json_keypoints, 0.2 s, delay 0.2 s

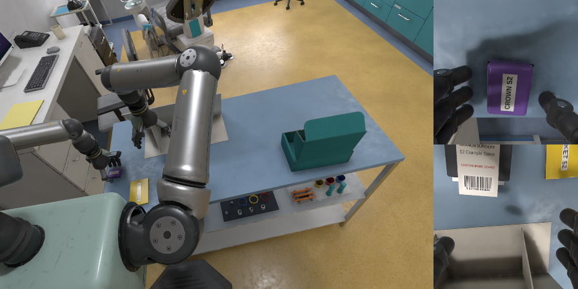R 524 -97 220, 0 0 -100, -6 100 0, 109, tips 0 -64 145, 23 62 147, 0 62 147, -23 62 147. L 540 171 24, 2 0 -100, -100 3 -2, 68, tips 0 44 145, 23 -42 146, 0 -42 147, -23 -42 147. Base. Camera -97 -362 893, 62 3 -78, -12 -98 -13
{"right": {"points": [524.3, -97.7, 339.7, 527.3, -161.8, 219.5, 520.2, -32.9, 219.8], "thumb": [0.0, -64.3, 145.3], "index": [23.0, 62.5, 146.8], "middle": [0.0, 62.4, 147.0], "ring": [-23.0, 62.4, 146.9]}, "left": {"points": [537.7, 171.0, 143.7, 495.5, 172.8, 23.0, 583.8, 169.9, 24.4], "thumb": [0.0, 44.0, 144.7], "index": [23.0, -42.1, 146.4], "middle": [0.0, -42.0, 146.6], "ring": [-23.0, -41.8, 146.6]}, "base": [0.0, 0.0, 0.000]}

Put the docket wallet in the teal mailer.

{"right": {"points": [524.5, -97.8, 339.5, 527.5, -161.8, 219.3, 520.3, -32.8, 219.8], "thumb": [0.0, -64.5, 145.3], "index": [23.0, 62.8, 146.7], "middle": [0.0, 62.1, 146.8], "ring": [-23.0, 63.0, 146.7]}, "left": {"points": [537.7, 170.7, 137.5, 495.5, 172.6, 16.8, 583.7, 169.7, 18.2], "thumb": [0.0, 43.4, 144.7], "index": [23.0, -42.0, 146.4], "middle": [0.0, -41.9, 146.6], "ring": [-23.0, -41.9, 146.6]}, "base": [0.0, -0.2, 0.000]}
